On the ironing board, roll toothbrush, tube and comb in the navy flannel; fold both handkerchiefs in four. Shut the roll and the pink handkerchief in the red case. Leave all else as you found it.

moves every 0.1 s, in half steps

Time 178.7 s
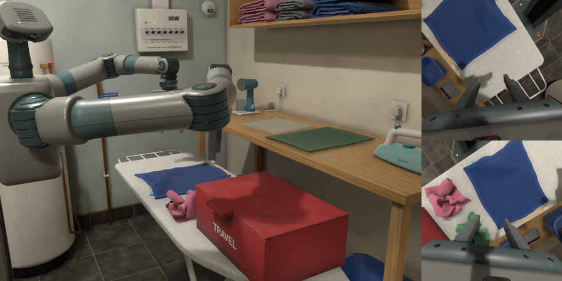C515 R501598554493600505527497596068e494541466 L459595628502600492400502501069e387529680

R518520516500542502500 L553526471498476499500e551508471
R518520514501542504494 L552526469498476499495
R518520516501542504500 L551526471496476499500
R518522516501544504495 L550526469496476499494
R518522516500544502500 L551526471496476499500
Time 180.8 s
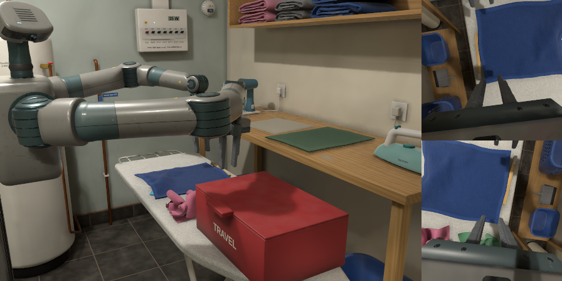C515 R512611563493599512590500545037e495546472 L490611611506599488410500456035e412537662

hold
hold
hold
R496496499 L496496501
hold
hold
L496496499
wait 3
R496502501 L498504500
R498508499 L496510501
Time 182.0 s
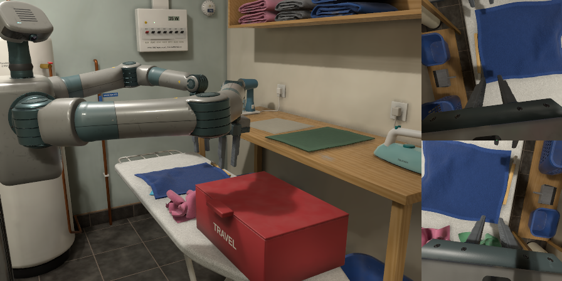C515 R512611563493599512590500545037e495546472 L490610611506599488410500456035e412537662

R498518499 L495520503
R499526496 L495526503
R499534496 L493534504
R499540496501502498500 L493540504
R499540496 L493540504e500520502
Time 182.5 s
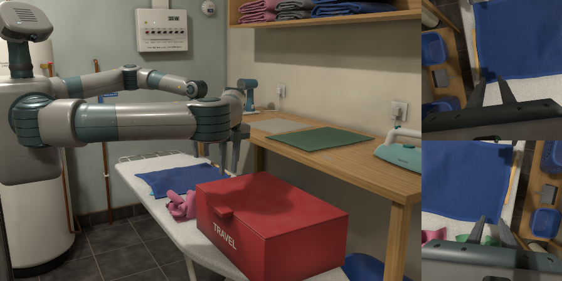C515 R512616563493599512590500544037e495549472 L489616612506599488410500456035e412540663

R499538496 L493538504500498498500
R499528496 L495528503
R499520496 L495522503
R500512498
hold
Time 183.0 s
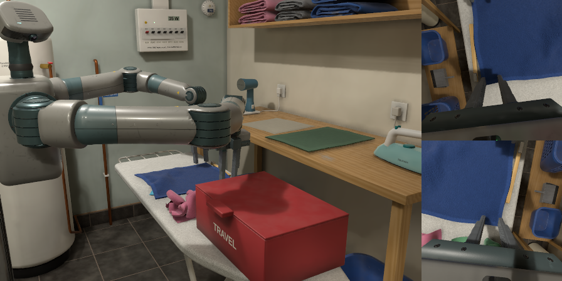C515 R512622562494599513590499544037e495552471 L488622612507599488411500455035e411542664

hold
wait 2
R496498501 L498500499
R496502501 L498502499
R496504501 L498506499
R498506500 L498508499
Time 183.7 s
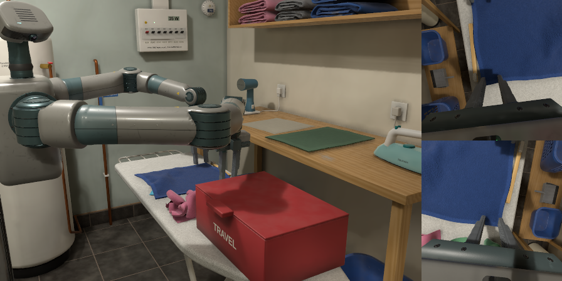C515 R512623562494599513590499544037e495553471 L488623612507599488411500455035e411543664

R498506500 L498508499
R498506500 L498506499
R496506501 L498506499
R496506501 L498506499
R496506501 L498508499
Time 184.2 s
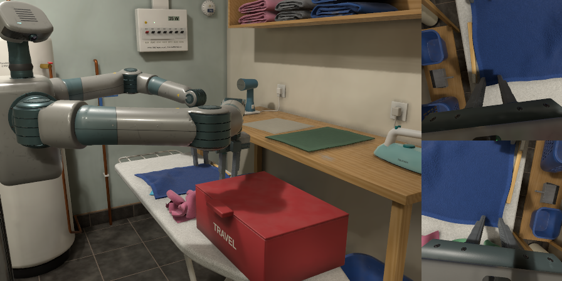C515 R512624562494599513590499544037e495553471 L488625612507599488411500455035e411544664

R498506500500500500497 L500508500
R498506500
L500506498
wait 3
L498506499500500500500
hold
hold
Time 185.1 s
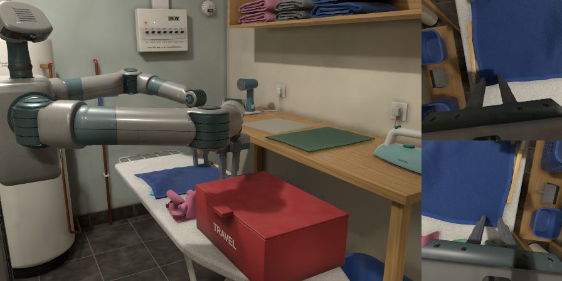C515 R512625562494599513590499544035e495554471 L488625612506599488411500455035e412544664

R496504501500500500495 L498506499500500500495
L496504499
R494504499500500500490 L495504497500500500490
R493504498 L493504498
R491504498500500500496 L493504498500500500496
